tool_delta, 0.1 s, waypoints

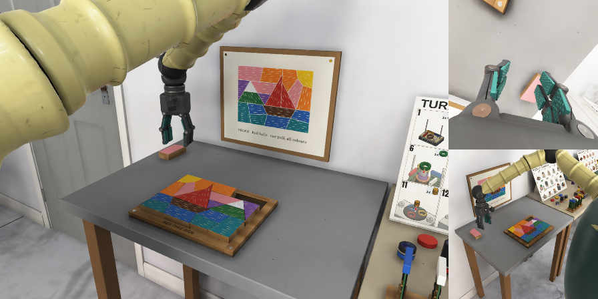R -152 369 1006, 0 100 -1, -95 0 32, 60. Base. Camera 455, 0 38 93, 100 1 0

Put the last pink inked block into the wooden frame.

R457549509500499529500 B501500500
